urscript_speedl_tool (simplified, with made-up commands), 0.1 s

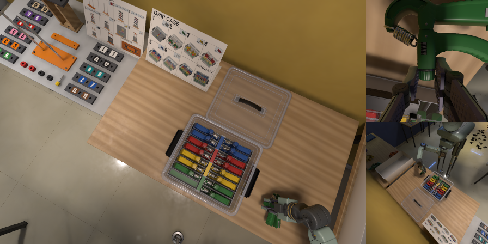R 385 981 -141, -26 96 2, -15 -2 -99, 21. Base. Camera 1090, 0 97 24, 100 0 0

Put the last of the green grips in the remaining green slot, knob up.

speedl(in_tool([0.034, -0.076, -0.062, 0.13, -1.31, 0.03]), a=5)
rq_move(231)
set_base([0.000, 0.000, 0.00])
